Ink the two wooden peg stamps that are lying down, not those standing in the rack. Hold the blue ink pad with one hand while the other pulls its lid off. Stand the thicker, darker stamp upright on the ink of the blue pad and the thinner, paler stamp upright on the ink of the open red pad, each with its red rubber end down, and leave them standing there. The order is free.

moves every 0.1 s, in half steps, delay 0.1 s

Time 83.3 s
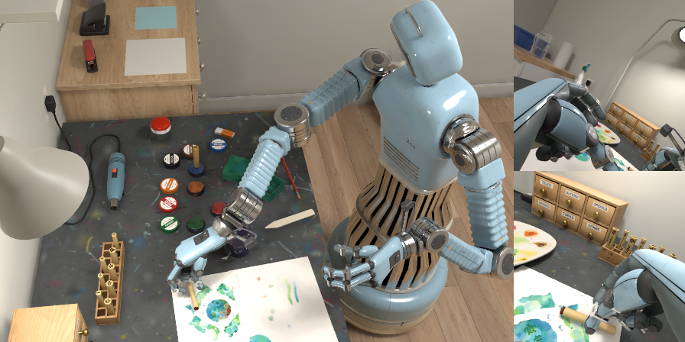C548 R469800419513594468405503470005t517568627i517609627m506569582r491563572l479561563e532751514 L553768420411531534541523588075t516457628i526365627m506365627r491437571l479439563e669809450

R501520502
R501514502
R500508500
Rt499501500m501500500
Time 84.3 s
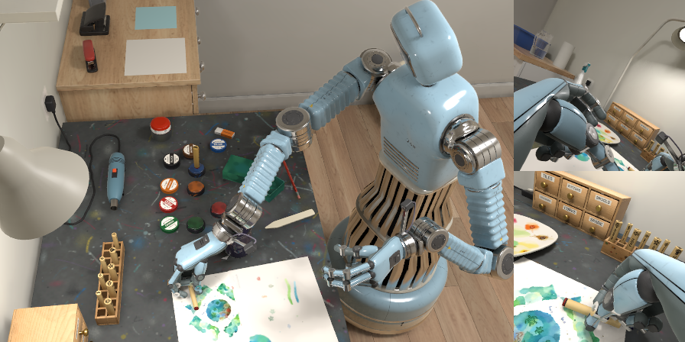C548 R469803419513594468405503470000t517572627i516607627m507569582r491563572l479561563e533753514 L554768420411531534541523588075t516457628i526365627m506365627r491437571l479439563e669809450

Ri500495500
Ri500496500
Rt498498502i500495500
Rt498495501
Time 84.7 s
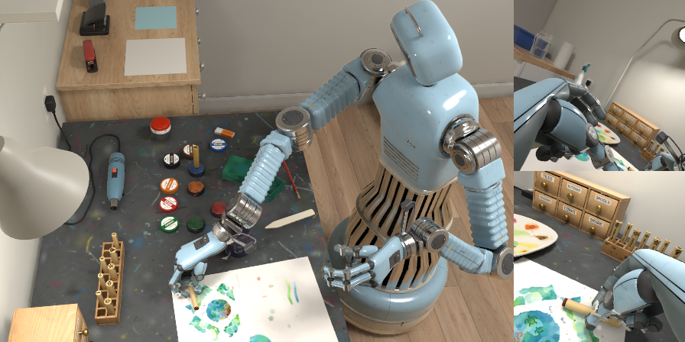C548 R469803419513594468405503470000t518576627i517604627m507568582r491563572l479561563e533753514 L554768420411531534541523588075t516457628i526365627m506365627r491437571l479439563e669809450

Ri501495500
Ri500495500
Ri500495500
Ri500495500
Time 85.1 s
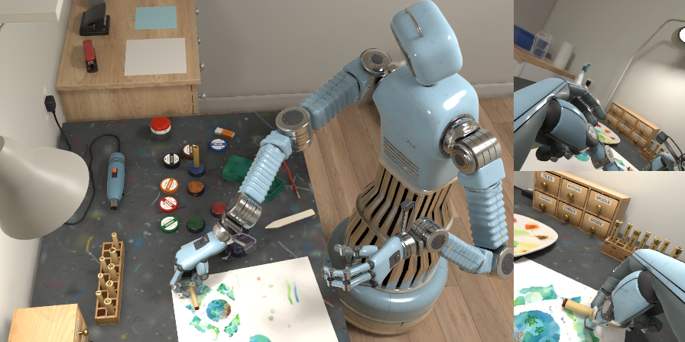C548 R469803419513594468405503470000t517571628i517599628m507569582r491563572l479561563e533753514 L554768420411531534541523588075t516457628i526365627m506365627r491437571l479439563e669809450

Ri501495500
Rt499504500i500499500
Rt499507498i500499499m500500497r500500497l501500498
Ri500498499m500499496l501500497
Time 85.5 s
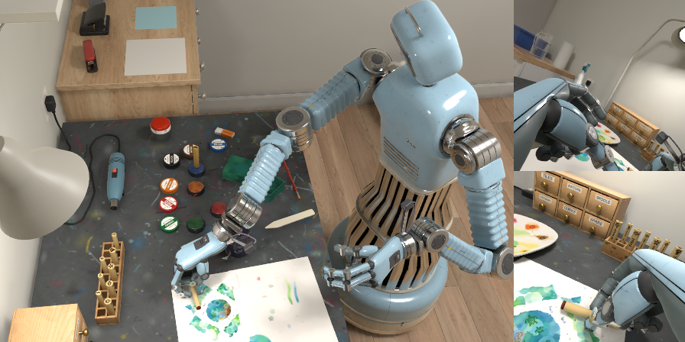C548 R469803419513594468405503470000t517571628i518597628m507569581r491563572l479561563e533753514 L554767420411531534541523588075t516457628i526365627m506365627r491437571l479439563e669809450

Rm500499496r500500496l501500497
Rm500499496r499500497l500500497
Rm500499496r499500497
hold
